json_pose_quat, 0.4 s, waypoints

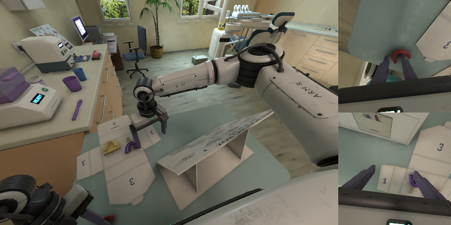R 453 -39 911, -1 3 -100, -31 95 3, 120. L 195 174 866, -34 -32 -88, 69 -72 0, 36. Base. Camera 148 -25 1368, 68 -22 -70, -31 -95 0
{"right": {"position": [0.453, -0.039, 0.911], "rotation": [0.005, 0.158, -0.987, -0.016], "gripper": 0.120}, "left": {"position": [0.195, 0.174, 0.866], "rotation": [0.089, 0.900, 0.362, -0.226], "gripper": 0.036}, "base": [0.000, 0.000, 0.000]}

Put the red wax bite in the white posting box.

{"right": {"position": [0.453, -0.038, 0.911]}, "left": {"position": [0.195, 0.174, 0.867], "rotation": [0.089, 0.900, 0.362, -0.225], "gripper": 0.011}}
